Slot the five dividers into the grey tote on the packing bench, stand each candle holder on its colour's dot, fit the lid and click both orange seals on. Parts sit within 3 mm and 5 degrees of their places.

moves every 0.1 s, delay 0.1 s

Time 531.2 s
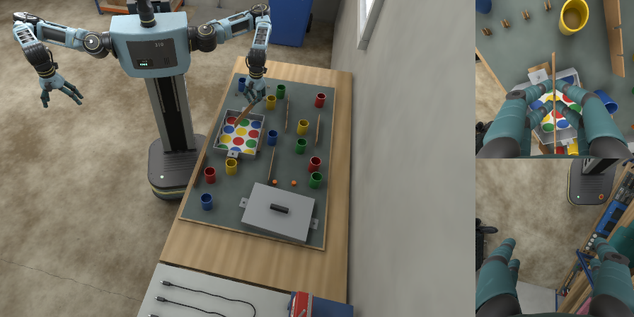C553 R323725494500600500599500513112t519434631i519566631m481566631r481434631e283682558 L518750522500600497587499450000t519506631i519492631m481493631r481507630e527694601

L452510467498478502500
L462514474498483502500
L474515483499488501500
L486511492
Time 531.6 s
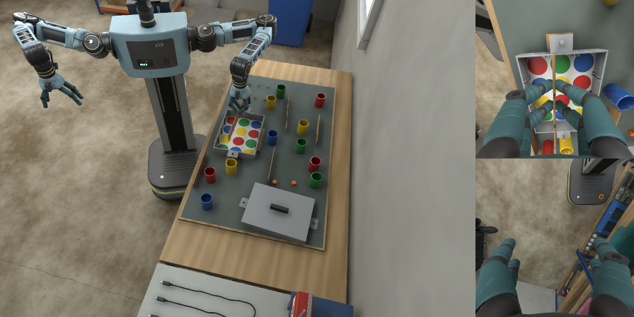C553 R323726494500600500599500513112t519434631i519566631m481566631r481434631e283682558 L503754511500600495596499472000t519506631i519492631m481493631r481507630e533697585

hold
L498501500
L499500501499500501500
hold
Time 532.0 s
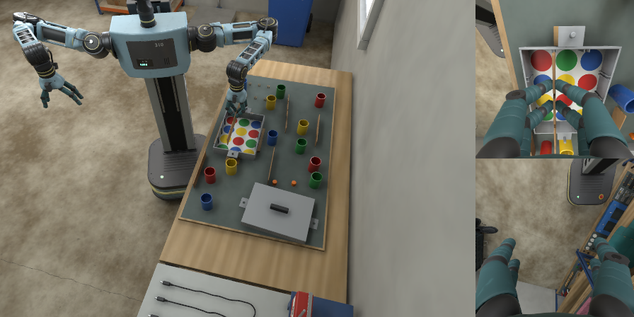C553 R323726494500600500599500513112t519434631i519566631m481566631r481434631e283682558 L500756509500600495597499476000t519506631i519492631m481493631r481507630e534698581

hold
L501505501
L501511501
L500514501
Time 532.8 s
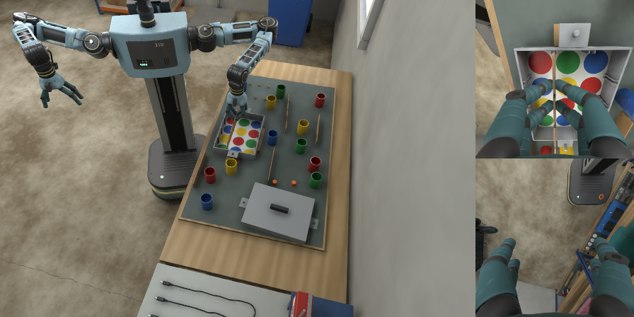C553 R323726494500600500599500513112t519434631i519566631m481566631r481434631e283682558 L500761510499600495597500476000t519506631i519492631m481493631r481507630e534698581

L500502503
L500503501503501500500
L500504500503500499500
L500507499503500499500
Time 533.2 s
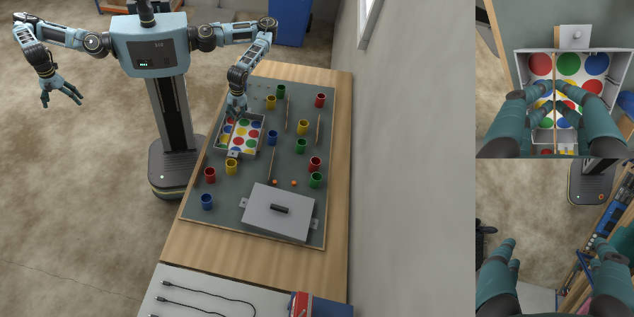C553 R323726494500600500599500513112t519434631i519566631m481566631r481434631e283682558 L501762510499600498597500475000t519506631i519492631m481493631r481507630e534699580

L499512499503500499500
L499516499
L499518499
L500516500
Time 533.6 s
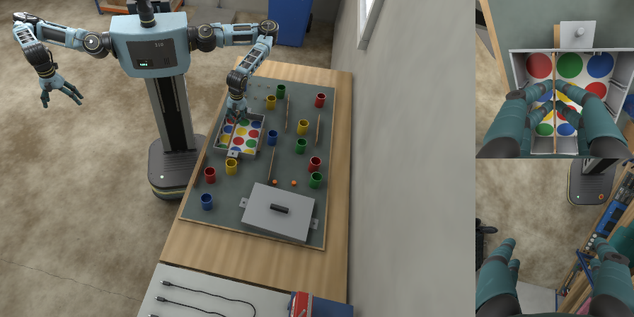C553 R323726494500600500599500513112t519434631i519566631m481566631r481434631e283682558 L500767510500600500597500475000t519506631i519492631m481493631r481507630e535700577

L500512501
hold
hold
hold
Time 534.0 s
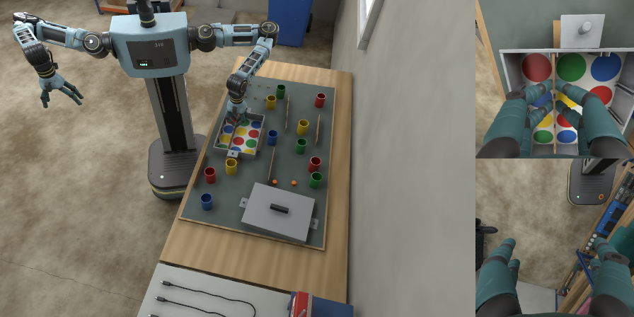C553 R323726494500600500599500513112t519434631i519566631m481566631r481434631e283682558 L500771510500600500597500475000t519506631i519492631m481493631r481507630e535701576

hold
hold
L500500501
L500501502
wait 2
L501500501t500492496i500515492m500513493r500487493
L501499501t500497499i500505498m500505498r500496498
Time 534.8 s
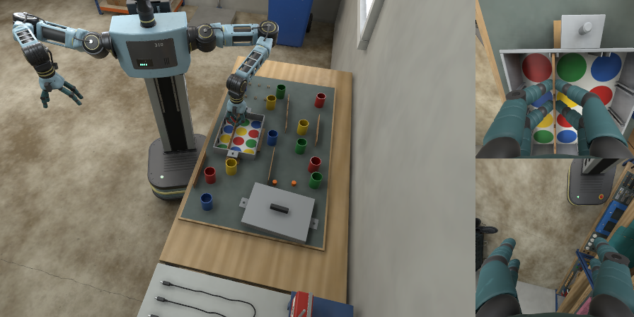C553 R323726494500600500599500513112t519434631i519566631m481566631r481434631e283682558 L500771510500600500597500475000t519506631i519492631m481493631r481507630e535701576

Lt500501500i500499500m500499500r500501500
Lt500503500i500497500m500497500r500503500
Lt500505500i500495500m500495500r500505500
Lt500508500i500493500m500493500r500507500
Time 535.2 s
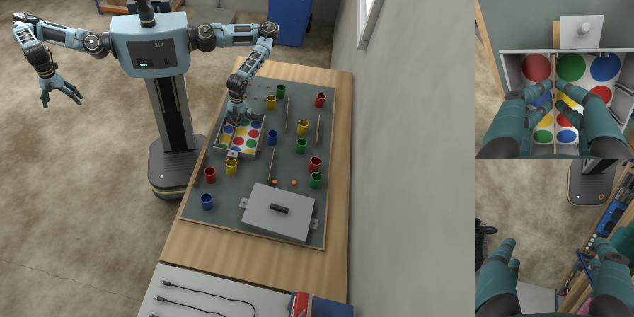C553 R323726494500600500599500513112t519434631i519566631m481566631r481434631e283682558 L501770510500600500597500475004t519509631i519489631m481490631r481510631e535701576

Li500495500m500495500r500505500
Lt500504500i500498500
L500497502t500501500
L503488503
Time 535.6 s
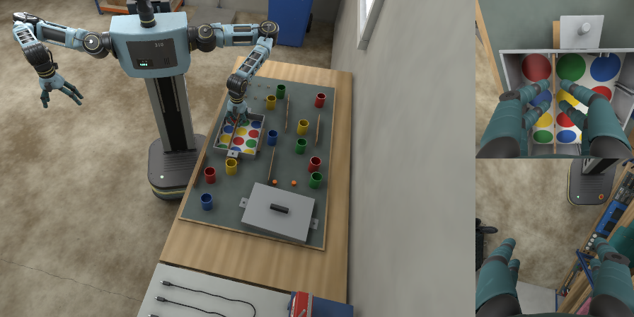C553 R323726494500600500599500513112t519434631i519566631m481566631r481434631e283682558 L501770510500600500597500475015t519515631i519485631m481485631r481514631e535701576

L509478506
L523470514500499500500
L537469523500498500500t500501500i500499500m500499500r500501500e490486540
L548475529e486486547
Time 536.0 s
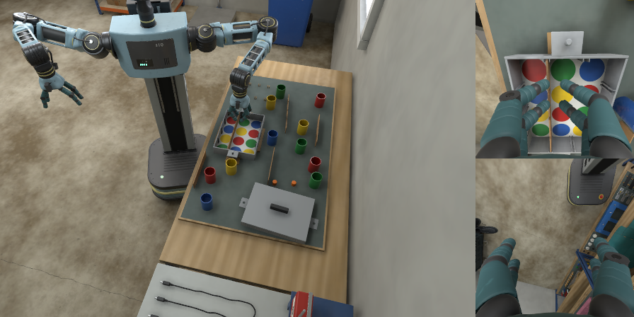C553 R323726494500600500599500513112t519434631i519566631m481566631r481434631e283682558 L505763512500600500597500476014t519515631i519485631m481485631r481515631e534698581

L554483532500498500500e483488546
L556490533500497500500e482489540
L558495533e483491533
L558497533500497499500
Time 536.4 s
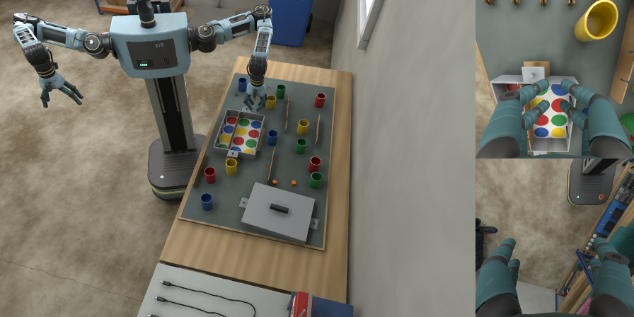C553 R323725494500600500599500513112t519434631i519566631m481566631r481434631e283683558 L527757524499600499598501479016t519516631i519484631m481484631r481515631e527693600

L558499533
L558501533501497499500
L557502533501497499500e492499512
L556502532
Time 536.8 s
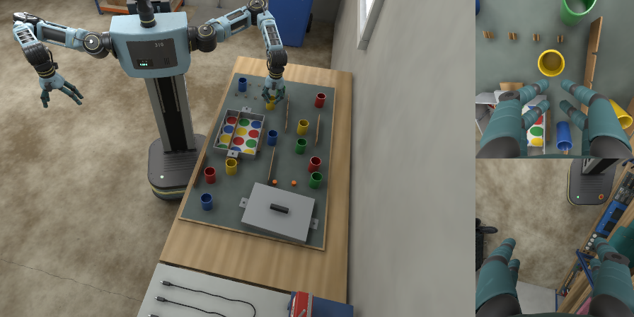C553 R323726494500600500599500513112t519434631i519566631m481566631r481434631e283682558 L545757534499600499598501482016t519516631i519484631m481484631r481516631e524691606

L552503530500498499500
L541504524500498499500
L528506517
L515504509
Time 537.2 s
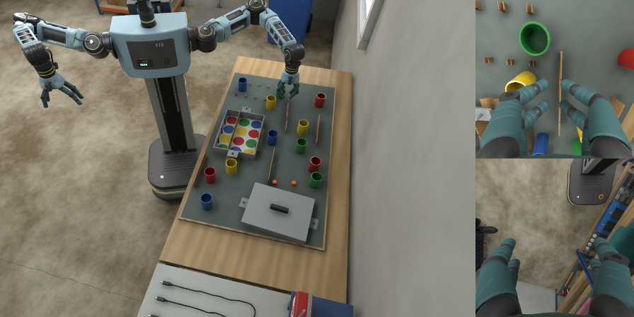C553 R323725494500600500599500513112t519434631i519566631m481566631r481434631e283683558 L562758544499600499599501484016t519516631i519484631m481484631r481516631e522691608

L506502503
hold
hold
hold
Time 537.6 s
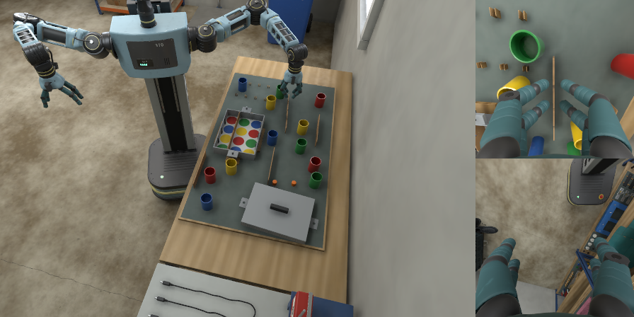C553 R323725494500600500599500513112t519434631i519566631m481566631r481434631e283683558 L565759545500600499599500484016t519516631i519484631m481484631r481516631e523691608

hold
hold
L499499500
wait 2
L498504494
L496509490
L497517490
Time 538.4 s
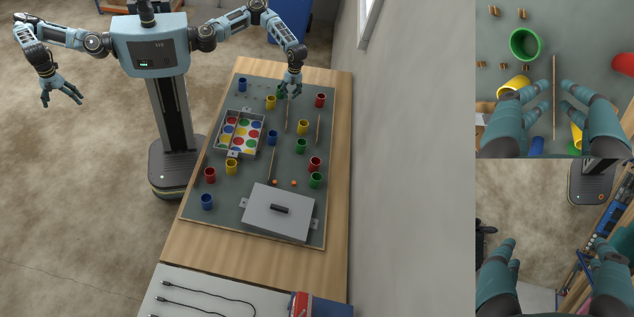C553 R323725495500600500599500513112t519434631i519566631m481566631r481434631e283683558 L564759544500600499599500484016t519516631i519484631m481484631r481516631e523691607

L498523495500499500500
L499526498
L499525501t500495500i500505500m500504500r500496500e504506495
L499519501500500500500
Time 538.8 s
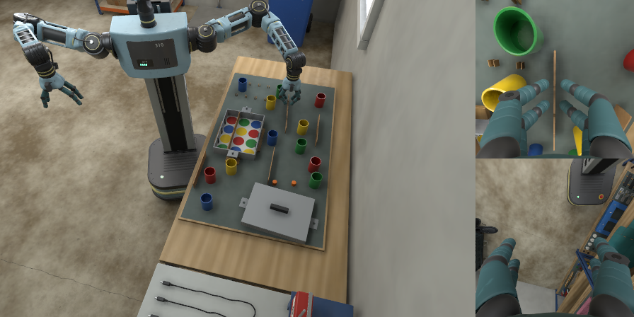C553 R323725494500600500599500513112t519434631i519566631m481566631r481434631e283683558 L564768542500600500599500485015t519515631i519485631m481485631r481515631e525692604

L500511501t500495500i500505500m500504500r500496500
L500505500t500495500i500505500m500504500r500496500
Lt500495500i500505500m500504500r500496500
Lt500495500i500505500m500504500r500496500
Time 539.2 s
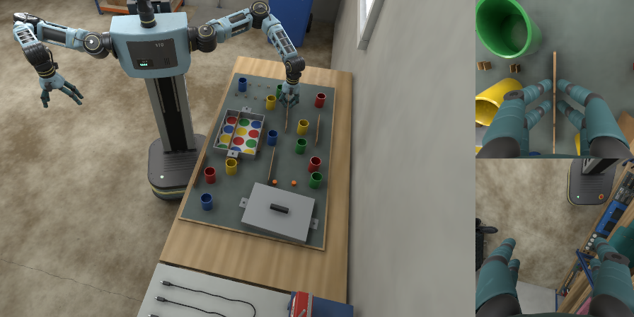C553 R323725494500600500599500513112t519434631i519566631m481566631r481434631e283683558 L564772542500600500599500485002t519509631i519491631m481490631r481510631e525693604

Lt500495500i500503500m500504500r500496500
Lt500500499i500500499m500505500r500496500
Lt500497499i500505498m500503499r500497499
Lt500492496i500513494m500510495r500491495
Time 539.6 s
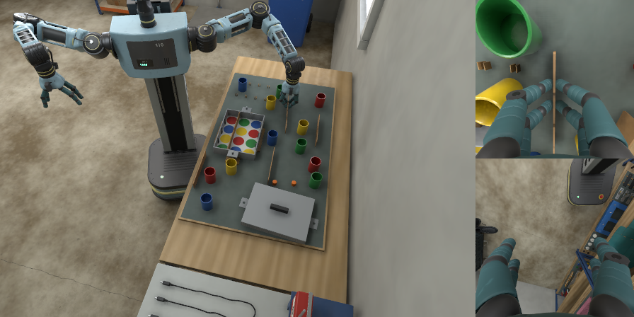C553 R323725494500600500599500513112t519434631i519566631m481566631r481434631e283683558 L564771542500600500599500485001t519508632i519491632m481491632r481508631e525693604

L499498501t500487494i500519491m500517491r500484491
L499490500t500486493i500520490m500518490r500482490
L497479499
L491465494t500487494
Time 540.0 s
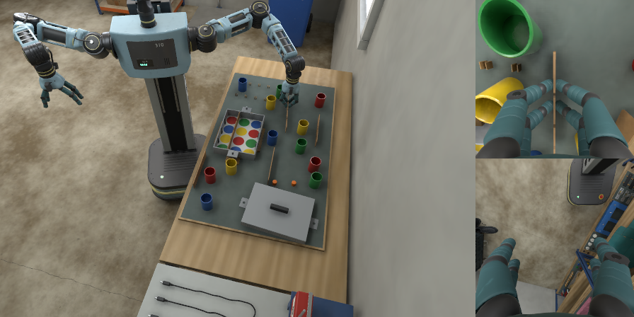C553 R323725494500600500599500513112t519434631i519566631m481566631r481434631e283683558 L563769541500600500599500485000t519506631i519493631m481493630r481507630e525693604

L482456488500501500500
L471457479499502500500e499499501
L462464472499502501500e502501497
L456474467499502501500e506503491
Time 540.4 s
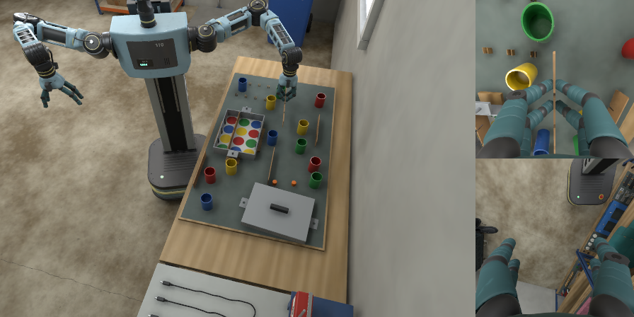C553 R323725494500600500599500513112t519434631i519566631m481566631r481434631e283683558 L557756537500600499599500484000t519506631i519493631m481493630r481507630e524691606

L452483465499502501500e509504485
L450491463498503501500
L449497462498503502500
L449501462498503502500
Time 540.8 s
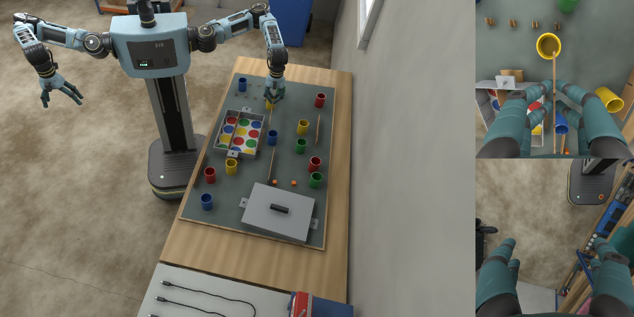C553 R323726494500600500599500513112t519434631i519566631m481566631r481434631e283683558 L538750523500600498598500481000t519506631i519493631m481493630r481507630e528693600

L449504463
L450507464498502501500
L454510467498502501500
L465513475
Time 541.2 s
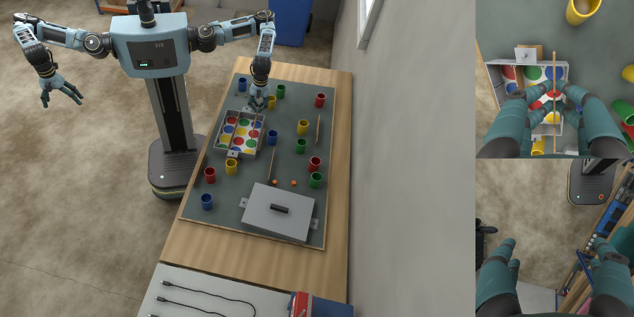C553 R323726494500600500599500513112t519434631i519566631m481566631r481434631e283683558 L521752510499600496598500478000t519506631i519493631m481493630r481507630e532696587

L477514484499501502500
L489511493499501501500
hold
hold
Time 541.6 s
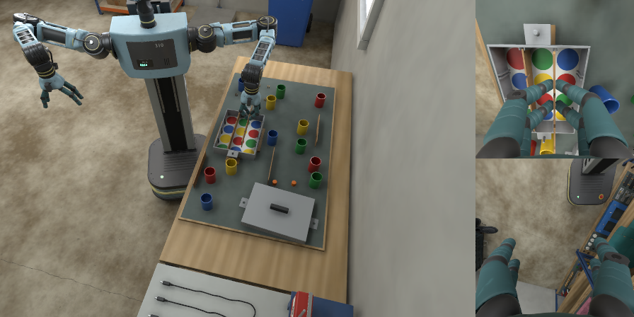C553 R323726494500600500599500513112t519434631i519566631m481566631r481434631e283683558 L515756505498600496597501477000t519506631i519493631m481493630r481507630e534698582

hold
hold
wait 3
L500499502
hold
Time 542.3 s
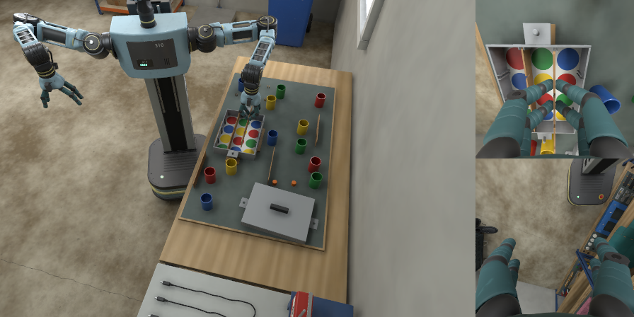C553 R323726494500600500599500513112t519434631i519566631m481566631r481434631e283683558 L515756505498600495597501477000t519506631i519493631m481493630r481507630e534698582

hold
hold
L500505501
L500510501500501500500
L500512501
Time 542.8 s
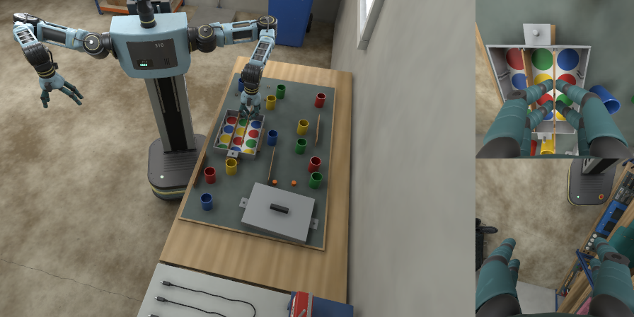C553 R323726494500600500599500513112t519434631i519566631m481566631r481434631e283683558 L515757506498600495597501477000t519506631i519493631m481493630r481507630e534698583

L500511502
L501508504
L501505505
L501503505
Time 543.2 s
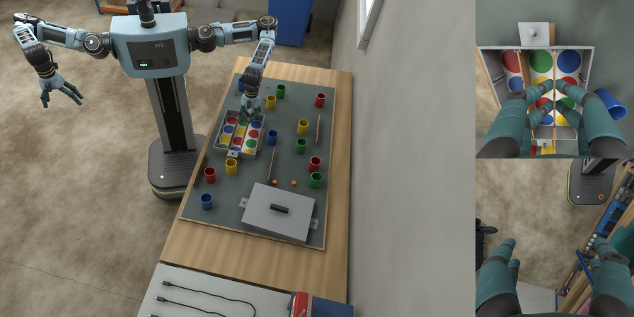C553 R323726494500600500599500513112t519434631i519566631m481566631r481434631e283683558 L515761506498600496597501476000t519506631i519493631m481493630r481507630e534698583

L500502503501500499500
L499503501502500499500
L499504500504500499500
L500508500
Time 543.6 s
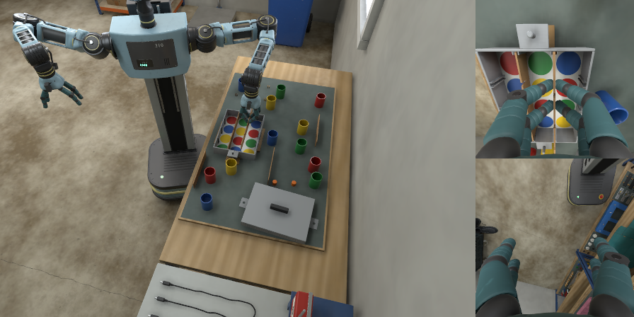C553 R323726494500600500599500513112t519434631i519566631m481566631r481434631e283683558 L515762506498600497597501476000t519506631i519493631m481493630r481507630e534698582

L500512499503500499500
L499517499
L499518500
L500516500
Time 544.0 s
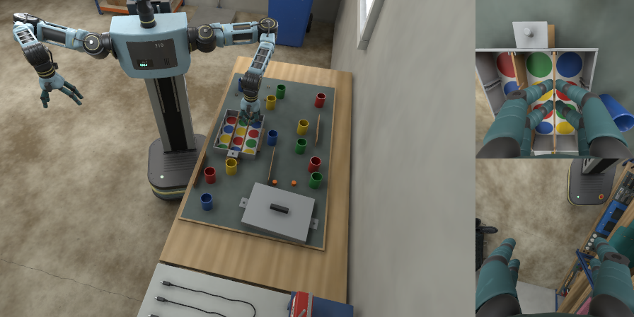C553 R323726494500600500599500513112t519434631i519566631m481566631r481434631e283683558 L515766506499600500597501476000t519506631i519493631m481493630r481507630e534699579

L500512501
hold
hold
hold
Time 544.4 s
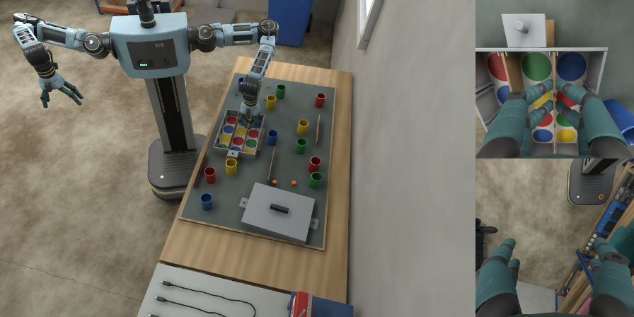C553 R323726494500600500599500513112t519434631i519566631m481566631r481434631e283683558 L515771506499600500597501476000t519506631i519493631m481493630r481507630e534700578

hold
L500499501t500494497i500510495m500509496r500491496
Lt500501500i500501500m500499500r500499500
Lt500502500i500498500m500498500r500502500
L500499501t500504500i500496500m500496500r500504500
Lt500508500i500493500m500493500r500507500
Lr500508500
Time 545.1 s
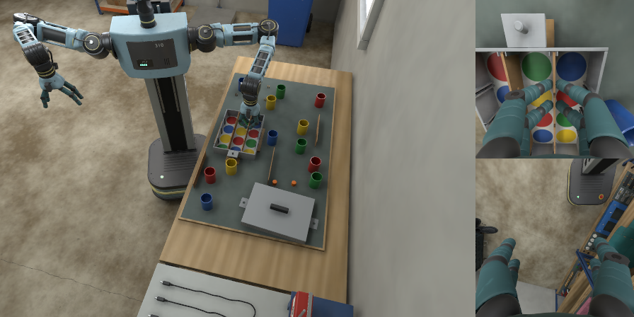C553 R323726494500600500599500513112t519434631i519566631m481566631r481434631e283683558 L515770506499600500597501476004t519510631i519489631m481490631r481510631e534700578

Lt500504500i500496500m500496500r500504500
L500498501m500499500
L500490499
L502481496
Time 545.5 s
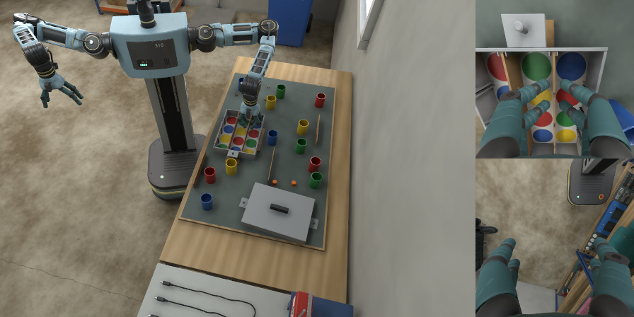C553 R323726494500600500599500513112t519434631i519566631m481566631r481434631e283683558 L515770506499600500597501476015t519515631i519485631m481485631r481515631e534700578

L508471485
L514467473t500501500m500499500r500501500
L520471460
L524480452
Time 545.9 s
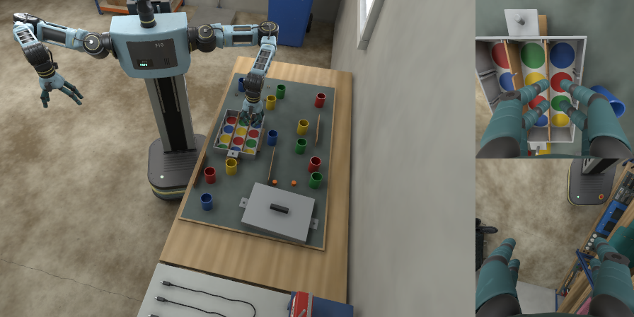C553 R323726494500600500599500513112t519434631i519566631m481566631r481434631e283683558 L518760499499600500597501476015t519515631i519484631m481485631r481515631e535701575

L526489448500499500500e498514451
L527494447e494511449
L527497446499499499500e490510447
L527499447499499498500e486509448
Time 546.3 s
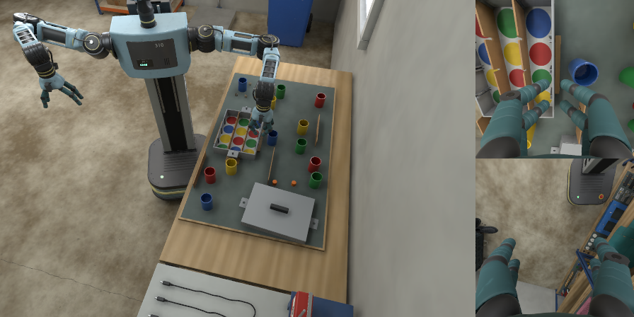C553 R323726494500600500599500513112t519434631i519566631m481566631r481434631e283683558 L527756481498600501597502477016t519516631i519484631m481484631r481516631e534706559

L526502448e482505447
L524503451499499498500e478503449
L519504461
L514505473
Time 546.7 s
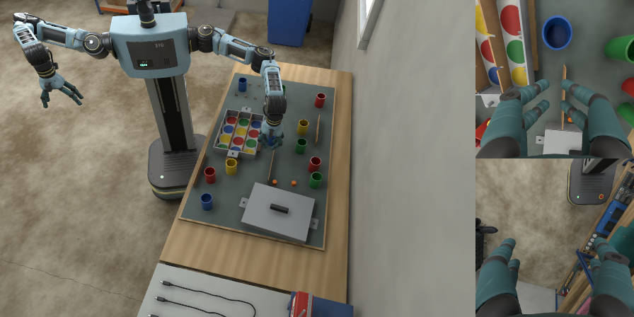C553 R323726494500600500599500513112t519434631i519566631m481566631r481434631e283682559 L537757461498600501598502478016t519516631i519484631m481484631r481516631e526708536

L508504486
hold
hold
hold
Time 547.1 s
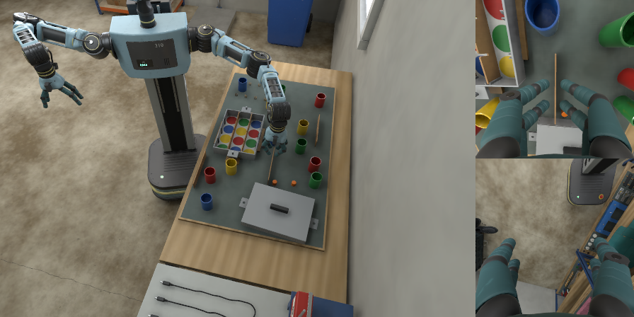C553 R323726494500600500599500513112t519434631i519566631m481566631r481434631e283682559 L539758457499600501598501478016t519516631i519484631m481484631r481516631e523708532

hold
L500515500
L500529499
L500534499
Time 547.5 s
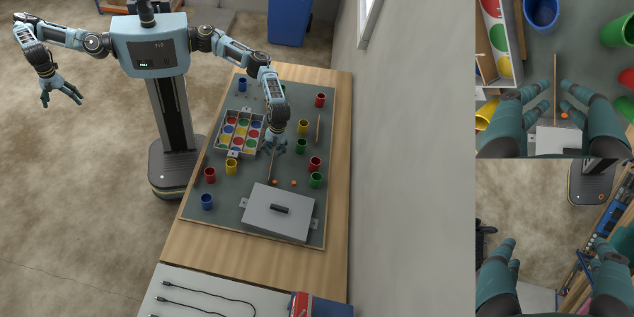C553 R323726494500600500599500513112t519434631i519566631m481566631r481434631e283682559 L539761457500600500598500478016t519516631i519484631m481484631r481516631e523709532

L500529500499500500500t500495500i500506500m500505500r500496500
L500520501
L500511501t500495500i500506500r500496500
L500505501t500495500i500506500m500505500r500496500
